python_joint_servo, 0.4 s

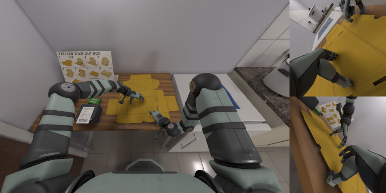R joints 106 -1 0 127 -62 62 -75, 426 -55 16, 32 19 -93, 80 46 37, 34, tips 12 6 92, 13 69 92, 5 37 62, -9 34 55. L joints 98 20 45 71 9 -31 -95, 564 62 13, 0 -3 -100, -19 98 -3, 81, tips 14 9 103, 18 -89 104, 2 -88 106, -11 -90 102. Torso joints 756. Base. Head 0 52. Camera 126 -1 633, 62 0 -78, 0 -100 0
right.servo_j([1.855, -0.020, 0.008, 2.213, -1.083, 1.082, -1.307])
right.gripper.move(0.034)
right.move_thumb(0.012, 0.006, 0.092)
right.move_index(0.013, 0.069, 0.092)
right.move_middle(0.005, 0.037, 0.062)
right.move_ring(-0.009, 0.034, 0.055)
left.servo_j([1.714, 0.346, 0.778, 1.240, 0.158, -0.536, -1.659])
left.gripper.move(0.081)
left.move_thumb(0.014, 0.009, 0.103)
left.move_index(0.018, -0.089, 0.104)
left.move_middle(0.002, -0.088, 0.106)
left.move_ring(-0.011, -0.090, 0.102)
torso.move(0.756)
base.move(0.000, 0.000, 0.000)
head.move(-0.001, 0.900)

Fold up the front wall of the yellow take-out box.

right.servo_j([2.004, -0.024, 0.062, 2.233, -0.808, 1.034, -1.036])
right.gripper.move(0.017)
right.move_thumb(0.010, 0.013, 0.089)
right.move_index(0.013, 0.070, 0.092)
left.servo_j([1.696, 0.327, 0.763, 1.222, 0.174, -0.547, -1.659])
left.gripper.move(0.069)
left.move_thumb(0.015, 0.006, 0.104)
left.move_middle(0.006, -0.079, 0.108)
head.move(-0.002, 0.897)
